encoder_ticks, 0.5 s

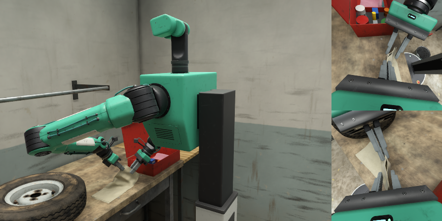R joints 36 50 -85 125 -164 41 36, 410 -71 78, 40 58 -71, 82 -57 0, 24. L joints 69 31 -104 105 -87 39 -45, 441 -28 102, -19 -61 -77, -95 30 0, 2. Torso joints 839. Base. Camera -490 971 656, 53 -83 -17, -84 -54 -2
2462,2615,1083,3474,182,2518,2453,24,2830,2402,869,3238,1058,2492,1540,2,839,0,0,2048

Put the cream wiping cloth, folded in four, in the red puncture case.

2463,2615,1083,3473,186,2516,2451,14,2831,2402,870,3238,1059,2492,1538,0,839,0,0,2048
